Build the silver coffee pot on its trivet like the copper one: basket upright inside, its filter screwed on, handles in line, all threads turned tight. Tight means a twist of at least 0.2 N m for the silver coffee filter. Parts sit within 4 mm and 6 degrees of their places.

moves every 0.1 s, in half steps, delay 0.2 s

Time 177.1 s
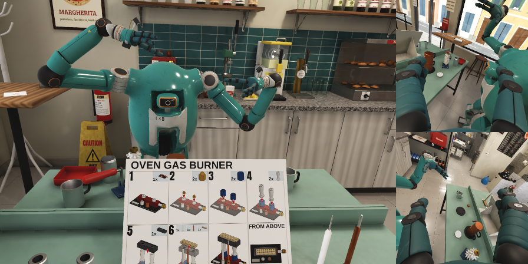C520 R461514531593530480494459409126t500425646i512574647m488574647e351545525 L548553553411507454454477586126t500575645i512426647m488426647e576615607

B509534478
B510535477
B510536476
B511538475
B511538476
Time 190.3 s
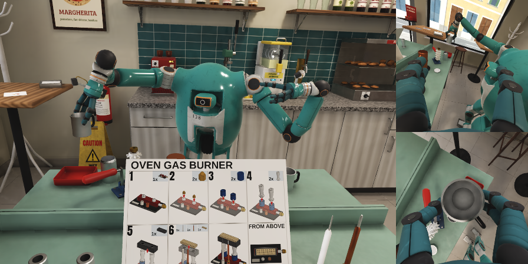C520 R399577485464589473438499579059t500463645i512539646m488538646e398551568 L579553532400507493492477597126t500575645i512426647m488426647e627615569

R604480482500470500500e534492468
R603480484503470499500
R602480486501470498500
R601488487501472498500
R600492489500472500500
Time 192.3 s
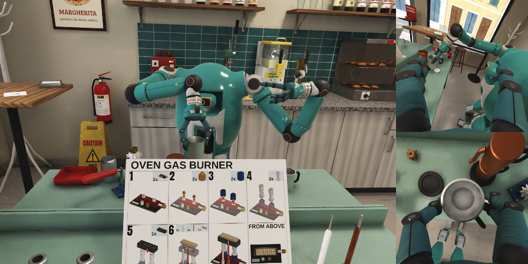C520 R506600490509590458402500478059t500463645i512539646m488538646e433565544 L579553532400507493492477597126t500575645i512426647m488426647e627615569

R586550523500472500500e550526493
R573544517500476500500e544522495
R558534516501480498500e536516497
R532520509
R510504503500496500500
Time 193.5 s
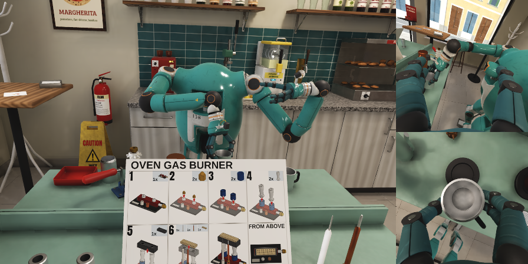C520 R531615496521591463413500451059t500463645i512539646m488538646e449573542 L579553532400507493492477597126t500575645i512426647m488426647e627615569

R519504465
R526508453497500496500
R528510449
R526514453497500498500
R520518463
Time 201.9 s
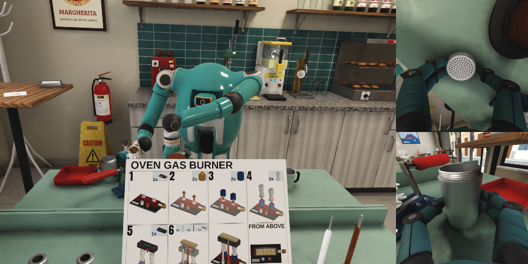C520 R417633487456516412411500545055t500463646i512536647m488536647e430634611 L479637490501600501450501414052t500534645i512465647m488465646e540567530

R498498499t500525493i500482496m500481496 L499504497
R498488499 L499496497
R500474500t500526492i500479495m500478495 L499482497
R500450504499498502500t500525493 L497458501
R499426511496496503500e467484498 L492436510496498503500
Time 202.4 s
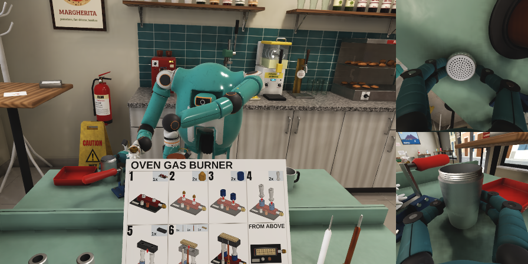C520 R417632487456516412411500545053t500466645i512535646m488535647e430634611 L479637490501600501450501414052t500533645i512465647m488465646e540567530

R497410521494494503500e457480503 L486422517494496503500
R498402529492492502500e452476508 L480412523494494503500
R504406530492490502500e457476508 L476410528492494502500
R514412528491490504500e465478506 L474408527491494504500
R530430528491490504500e479488504 L474408527491494504500
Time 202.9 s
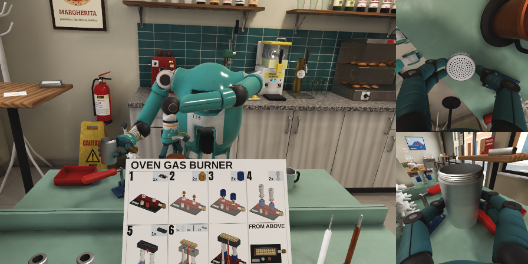C520 R417611491460511409409500541052t500466645i512535646m488535646e421630611 L476619493499600496452496412052t500533645i512465647m488465646e544557527

R545446525491490504500e495498502 L476406528491492504500
R566466521491490504500e514510499 L475408529491492504500
R583480519491490504500e533520498 L473404528491494504500
R596492517491490504500e548528499 L474404527491494504500
R603502516491490504500e556530502 L476408528491492504500
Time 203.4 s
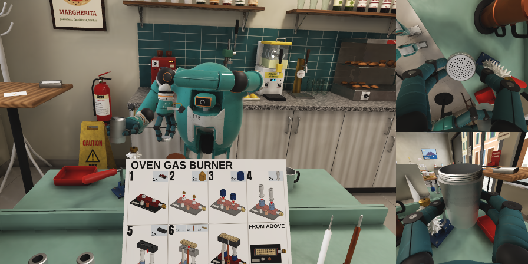C520 R427593498469502405405500531052t500466645i512535646m488535646e417628612 L469593500496599486458486410052t500533645i512465647m488465646e543542529

R608506516491488504500e560528503 L475414529491492504500
R606506515491488504500e560526503 L471424532492494502500
R591504514494490503500e553520504 L467458534494496503500
R569504511495494502500e540514502 L465492533494496503500
R538502505496496503500e520506502 L479504521
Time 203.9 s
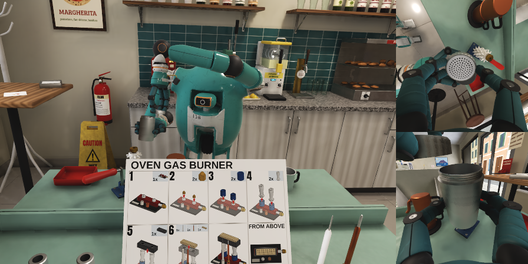C520 R456593502478492403402499522052t500466645i512535646m488535646e433635612 L462569508494597478465477409052t500533645i512465647m488465646e537528536

L494504506
hold
hold
L500502500
hold
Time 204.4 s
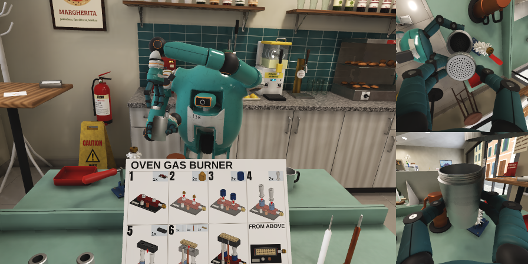C520 R465593504482490402402498519052t500466645i512535646m488535646e438637612 L458568513493597475467474409052t500533645i512465647m488465646e534527538

hold
L516506495
L530512491
L537518486
L535524487
L521524491
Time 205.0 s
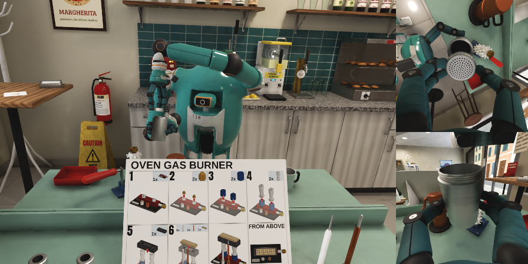C520 R465593504482490402402498519052t500466645i512535646m488535646e438637613 L462569512493596475467474409052t500533645i512465647m488465646e538528536

R500500500 L508522493
L501516494
L500512496
L498506499
L500504500
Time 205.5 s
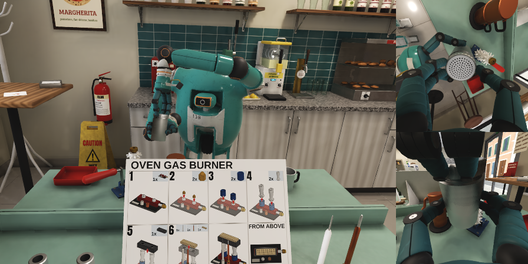C520 R465593504482490402402498519052t500466645i512535646m488535646e438637613 L466575509493596475467474409052t500533645i512465647m488465646e543531532

hold
hold
L500502500500542488500t500478494i500521495m500516497
L500502500497586476500t500480495i500520496m500514498
L500504500495600472500t500481495i500519496m500513498
L500504500493602471500t500482496i500518496m500512498
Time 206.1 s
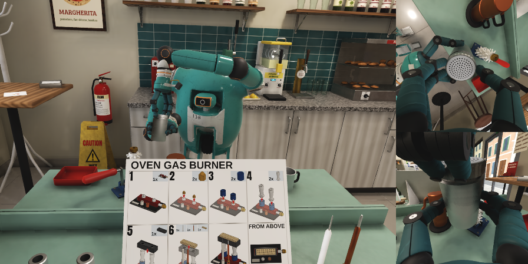C520 R465593504482490402402498519052t500466645i512535646m488535646e438637613 L466575509493597475447475419052t500534645i512465647m488465646e543531532

L500502500493604471500t500483496
L500502500493604471500i500517497m500511499
L501502498493602471500
L501502498493602471500t500484497
L501502498496602470500
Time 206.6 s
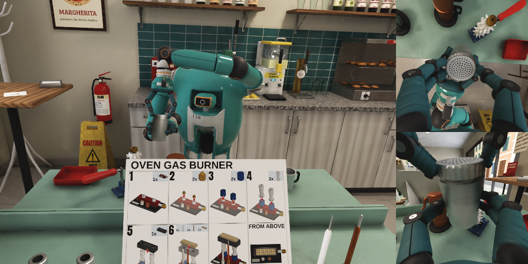C520 R465593504482490402402498519052t500466645i512535646m488535646e438637612 L465575509493596475400493501052t500534645i512465647m488465646e543531532

L501504498496602470500i500516497
L500504500493602471500m500510498
L500502500492604473500
L501502498493604471500
L501502498495602472500
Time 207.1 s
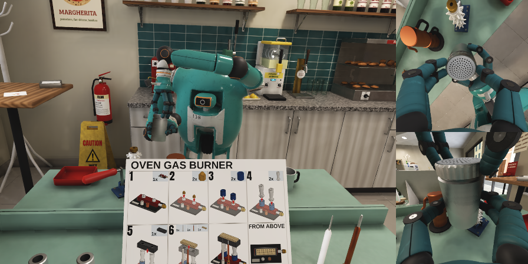C520 R465593503482490402402498519052t500466645i512535646m488535646e438637612 L465575509493597475445517582052t500534645i512465647m488465646e543530532

L499502497495604472500
L499502497493602471500
L500502500493604471500
L500502500493602471500t500487498i500511498m500507499
L498502499495602472500t500496500i500504500m500502500
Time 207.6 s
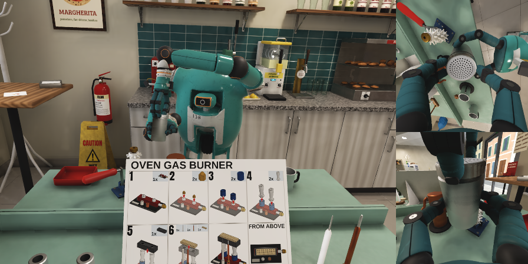C520 R465593503482490402402498519052t500466645i512535646m488535646e438637612 L466575509493597475541525588052t500535645i512465646m488465646e543530532

L498502499494596474500t500501500i500499500m500499500
L498502499495560484500t500502500i500498500m500498500
L500502500500514496500t500502499i500496500m500496500
L500502500503462511500t500502500i500496500m500496500
L498500499503420523500t500502500m500497500
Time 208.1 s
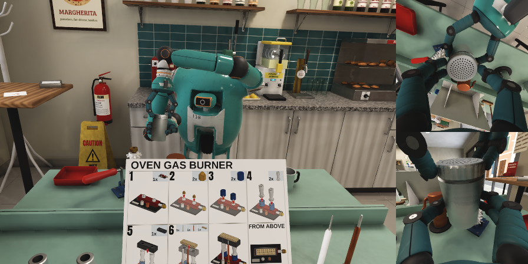C520 R465593504482490402402498519052t500466645i512535646m488535646e438637612 L466576509493597475592515535057t500538646i512464647m488464646e543530532

L500500500505402528500t500501500
L499500502507398529500
L500500500507400529500e497508496
L500500500505398528500
L500500500505398528500
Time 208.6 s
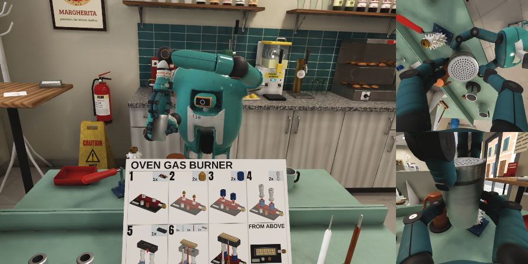C520 R465593504482490402402498518052t500466645i512535646m488535646e438637613 L466576509493597475536526590063t500540645i512461647m488461646e543530532

L500498500505400528500
L500500500507398529500
L500502500507398529500
L500500500508398527500
L500500500508398527500
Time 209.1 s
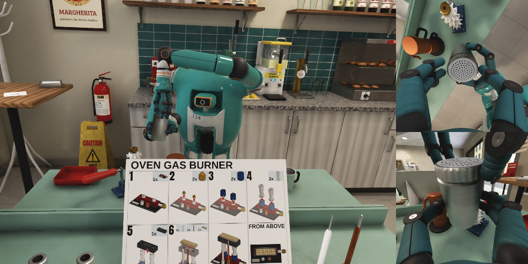C520 R465593504482490402402498519052t500466645i512535646m488535646e438637612 L465576509493597475441516579063t500540645i512461647m488461646e543531532

L500500500505398528500
L500500500505400528500
L500500500505398528500
L500500500505398528500
L500500500507398529500
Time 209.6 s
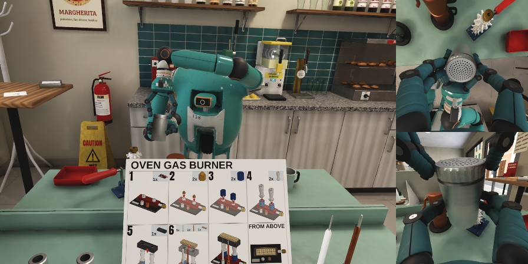C520 R465593504482490402402498519052t500466645i512535646m488535646e438637612 L465576509493597475400492497063t500540645i512461647m488461646e543531532

L500500500507398529500
L500500500508398527500
L500500500506398526500
L500500500505400528500
L502502501505400528500
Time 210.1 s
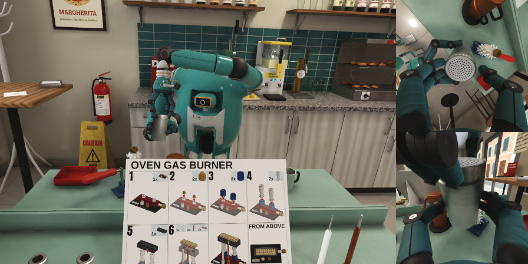C520 R465593504482490402402498519052t500466645i512535646m488535646e438637612 L465576509493597475451475416063t500540645i512461647m488461646e543531532

L502500501507400529500
L500500500507398529500
L500500500505398528500
L500502500506398526500
L500500500508400527500
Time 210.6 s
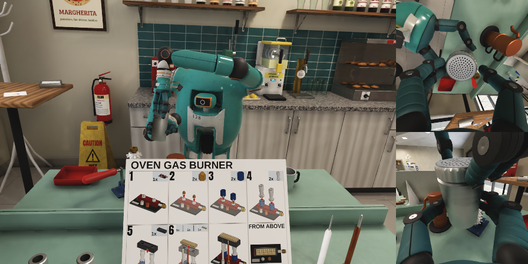C520 R465593504482490402402498519052t500466645i512535646m488535646e438637612 L466576509493597475547481414063t500540645i512461647m488461646e543531532

L500500500506406526500
L500500500502442517500
L500500500502480505500
hold
L500500500500500500500t500496500i500504500m500504500
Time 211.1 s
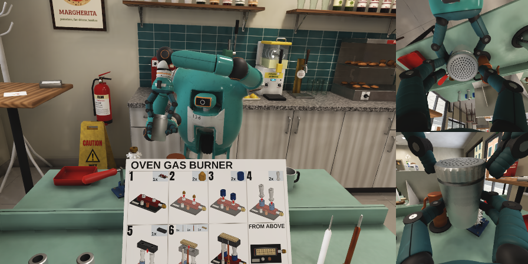C520 R465593504482490402402498519052t500466645i512535646m488535646e438637612 L465576509493597475595499468063t500540645i512461647m488461646e543531532

Lt500489500i500511500m500511500
Lt500496500i500503500m500503500
Lt500492498i500505499m500505499
Lt500486497i500509498m500508499
Lt500485497i500511498m500509499
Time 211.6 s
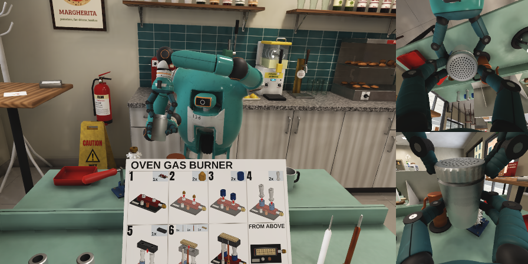C520 R465593504482490402402498519052t500466645i512535646m488535646e438637612 L466576509493597475595499469055t500537646i512464647m488466647e543531532

Lt500484497i500514498m500512498
Lt500484497
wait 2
L500500500498544487500
L500500500495586476500
L499500502494600474500
L500500500495602472500
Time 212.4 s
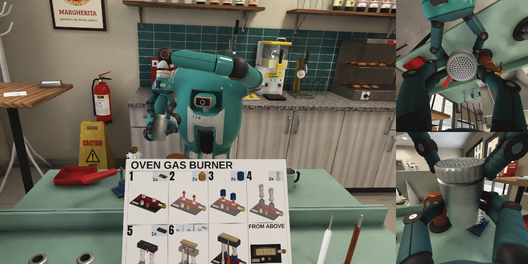C520 R465593504482490402402498519052t500466645i512534646m488535646e438637613 L466576509493597475585493448052t500535645i512465647m488467646e543531532

L500500500493602471500
L500500500493602471500
L500500500495602472500
L500500500495600472500
L500500500495602472500
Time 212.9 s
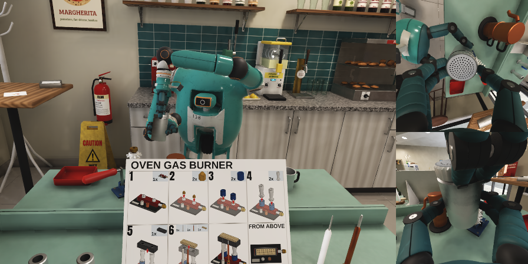C520 R465593504482490402402497519052t500466645i512534646m488535646e438637612 L465576509493597475503475403052t500535645i512465647m488467646e543531532

L502500501495602472500
L502500501494602474500
L500500500492602473500
L501500498493602471500
L500500500493602471500
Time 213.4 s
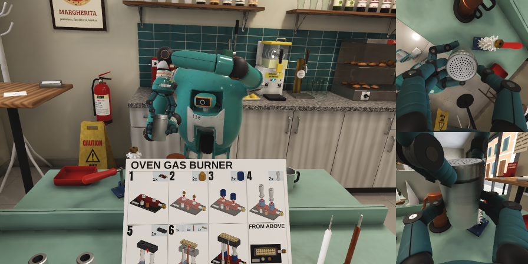C520 R465593504482490402402497519052t500465645i512534646m488535646e438637612 L465576509493597475418480446052t500535645i512465647m488467646e543531532

L500500500495602472500
L500500500495602472500
L500500500495600472500
L500500500493600471500
L498500499493602471500
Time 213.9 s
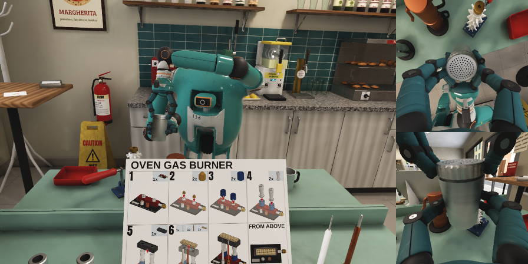C520 R465593503482490402402498519052t500466645i512535646m488535646e438637612 L466576509493597475408503539052t500535645i512465647m488467646e543531532

L498500499495602472500
L500500500494600474500
L499500502494602474500
L497500501493602471500
L497500501493602471500
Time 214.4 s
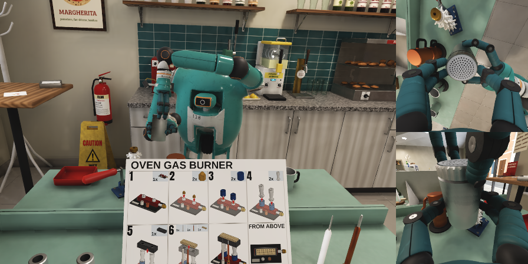C520 R465593503482490402402498519052t500466645i512535646m488535646e438637612 L466576509493597475482523596052t500535645i512465647m488467646e543531532

L497500501495602472500
L499500502495604472500t500488498i500510499m500508499
L499500502495602472500t500496500i500503500m500503500
L499500502494594474500t500501500i500499500m500499500
L499500502496560482500t500502500i500498500m500498500
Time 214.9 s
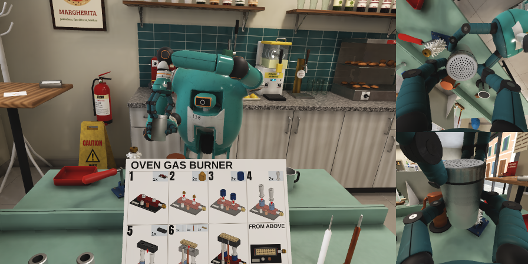C520 R465593504482490402402498519052t500466645i512535646m488535646e438637613 L466576509493597475573522564053t500536645i512465647m488467646e543530532

L499500502500514496500t500502500i500496500m500496500
L500500500503460511500t500502500i500496500m500496500
L500500500505416524500t500502500i500497500e499508497
L500500500505400528500
L500500500507396529500t500501499
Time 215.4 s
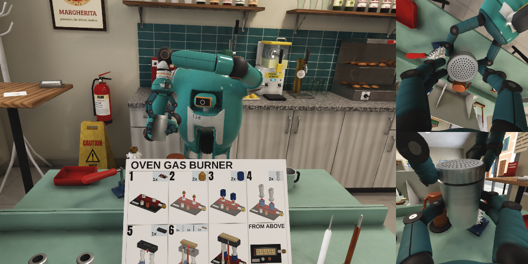C520 R465593504482490402402498518052t500466645i512534646m488535646e438637613 L466576509493597475582520553061t500540646i512461647m488463646e543530532

L501500498507396529500
L500500500505398528500m500499500
L500500500505398528500
L500500500507396529500t500500501m500499500
L500500500507396529500m500499500
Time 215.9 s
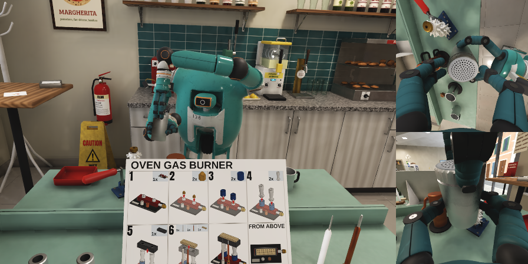C520 R465593504482490402402498519052t500466645i512534646m488535646e438637612 L465576509493597475495525597063t500541645i512461647m488462646e543531532

L500500500507396529500
L500500500507396529500
L500500500505396528500
L500500500505396528500
L500500500507396529500
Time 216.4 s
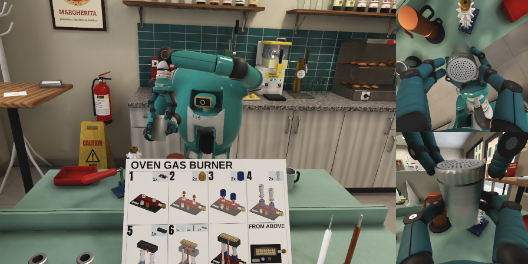C520 R465593504482490402402498519052t500466645i512534646m488535646e438637612 L465576509493597475412506548063t500541646i512461647m488461646e543531531

L500500500507398529500
L500500500507396529500
L500500500505396528500
L500500500505396528500
L500500500507398529500
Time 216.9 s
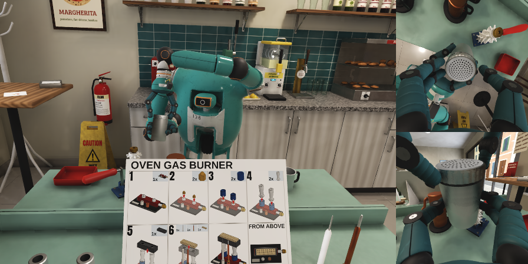C520 R465593504482490402402498519052t500466645i512534646m488535646e438637612 L465576509493597475414482453063t500541646i512461647m488461646e543531532

L500500500507396529500
L500500500507396529500
L500500500506404526500
L500500500503442515500
L500500500502480505500
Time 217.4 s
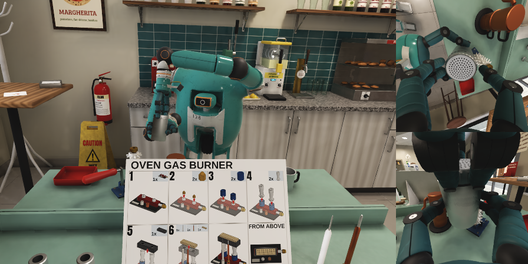C520 R465593504482490402402498519052t500466645i512534646m488535646e438637612 L465576509493597475497475403063t500541646i512461647m488461646e543531532

hold
L500500500500500500500t500496500i500504500m500504500
Lt500488500i500511500m500511500
Lt500496499i500503500m500503500
Lt500492498i500507499m500506499
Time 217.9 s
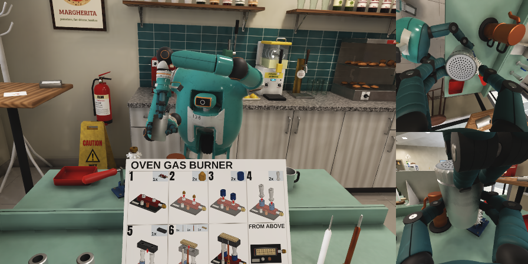C520 R465593504482490402402498519052t500466645i512534646m488535646e438637612 L465576509493597475515476404060t500539646i512462647m488463646e543531532

Lt500486497i500511498m500510498
Lt500485497i500512498m500511498
Lt500484497i500514498m500513498
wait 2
L500500500497538489500t500477494i500519496m500518497
L500500500496578479500t500475493i500521495m500519496
L500500500496592475500t500474492i500522494m500520495
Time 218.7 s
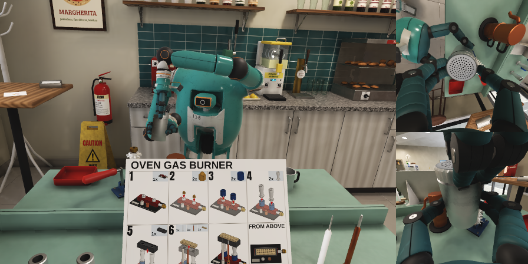C520 R465593504482490402402498519052t500466645i512534646m488535646e438637612 L465576509493597475515476404052t500535645i512465647m488467646e543531532

L501500498494594474500i500522495
L501500498494594474500
L500500500494594474500
L500500500493594476500
L500500500493592476500
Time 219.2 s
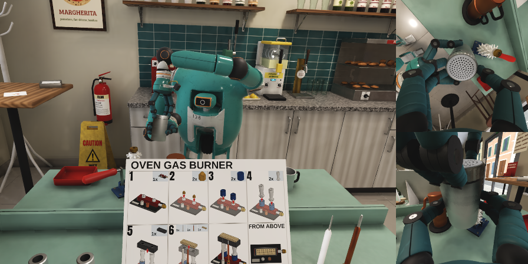C520 R465593503482490402402497519052t500465645i512534646m488535646e438637612 L465577509493597475435477427052t500535645i512466647m488467646e543531532

L501498498494594474500
L500498500496594475500
L500500500496594475500
L500500500493594476500
L500500500493594476500
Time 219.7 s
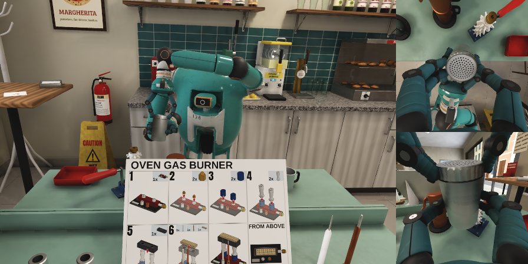C520 R465593503482490402402497519052t500465645i512534646m488535646e438637612 L466576509493597475400495507051t500535645i512466647m488467646e543531532

L500500500496592475500
L497500501497586477500
L497500501496578479500
L499500502496566482500
L499500502497552485500
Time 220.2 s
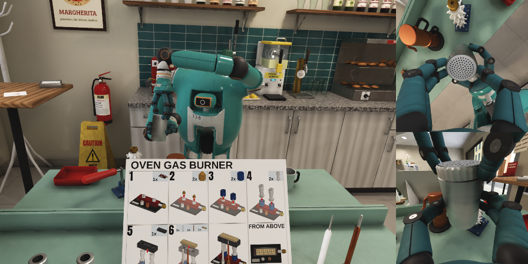C520 R465593504482490402402498519052t500466645i512535646m488535646e438637612 L466577509493597475442516580051t500535645i512465647m488467646e543531532

L499500502499532493500
hold
L497500501500504500500
hold
Rt500519496i500484497m500483496
